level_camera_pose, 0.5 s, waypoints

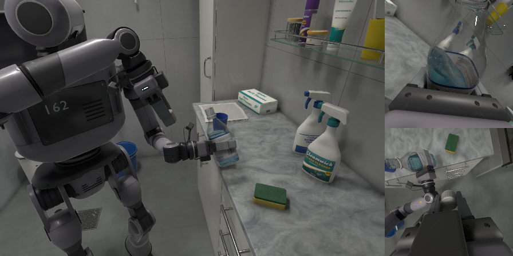R -71 255 521, 42 91 2, 11 -3 -99, 36. L 121 438 659, 98 -3 19, 14 -52 -84, 73. Camera 1398, -1 49 87, 100 3 0
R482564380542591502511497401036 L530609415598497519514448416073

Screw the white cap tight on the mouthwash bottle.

R482564380542591502511497401026 L516607393598485514511479403071
